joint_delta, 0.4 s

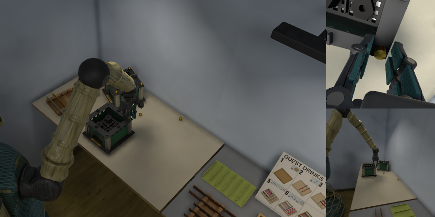R joints 160 21 -24 114 -15 -40 -67, 583 -536 945, 0 0 -100, 75 -66 0, 32. Torso joints 535. Base. Camera -675 -596 2332, 69 -7 -72, -2 -100 8

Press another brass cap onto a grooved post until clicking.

R516495501488503472498501 B500500500
